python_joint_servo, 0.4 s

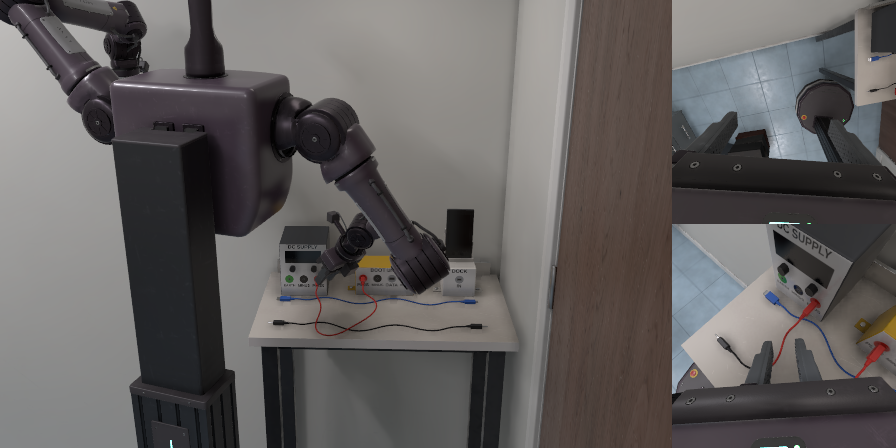R joints 3 36 -28 104 -53 -26 29, 426 -73 102, 27 58 -77, 91 -42 0, 26. L joints 4 138 -4 116 -66 43 122, 374 414 452, 0 0 -100, 0 -100 0, 110. Torso joints 866. Base. Camera -1119 -699 874, 87 34 -35, 35 -94 -1
right.servo_j([0.057, 0.628, -0.482, 1.813, -0.919, -0.452, 0.507])
right.gripper.move(0.026)
left.servo_j([0.075, 2.407, -0.074, 2.022, -1.149, 0.744, 2.123])
left.gripper.move(0.110)
torso.move(0.866)
base.move(0.000, 0.000, 0.000)

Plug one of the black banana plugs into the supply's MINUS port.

right.servo_j([0.166, 0.611, -0.575, 1.757, -1.091, -0.362, 0.392])
